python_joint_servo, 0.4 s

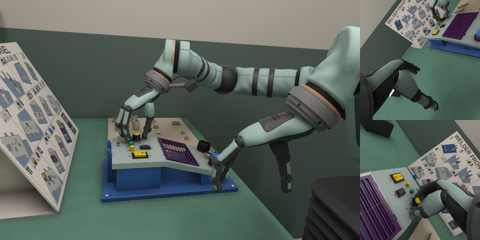R joints 90 54 -49 91 91 -87 57, 669 -130 77, 1 1 -100, 92 39 1, 26, tips 13 21 105, 20 59 105, 6 59 106. L joints 120 76 -83 132 98 -87 105, 503 133 104, 0 0 -100, -99 15 0, 81, tips 13 10 103, 17 -88 105, 3 -88 105. Torso joints 103. Base. Camera 661 447 294, -15 -94 -29, -99 13 7
right.servo_j([1.574, 0.951, -0.856, 1.586, 1.590, -1.519, 0.987])
right.gripper.move(0.026)
right.move_thumb(0.013, 0.021, 0.105)
right.move_index(0.020, 0.059, 0.105)
right.move_middle(0.006, 0.059, 0.106)
left.servo_j([2.100, 1.332, -1.442, 2.309, 1.703, -1.516, 1.839])
left.gripper.move(0.081)
left.move_thumb(0.013, 0.010, 0.103)
left.move_index(0.017, -0.088, 0.105)
left.move_middle(0.003, -0.088, 0.105)
torso.move(0.103)
base.move(0.000, 0.000, 0.000)

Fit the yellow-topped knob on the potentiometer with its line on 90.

right.servo_j([1.595, 1.015, -0.848, 1.647, 1.651, -1.571, 1.036])
right.move_thumb(0.013, 0.020, 0.105)
right.move_index(0.020, 0.058, 0.105)
left.servo_j([2.101, 1.331, -1.442, 2.310, 1.704, -1.518, 1.841])
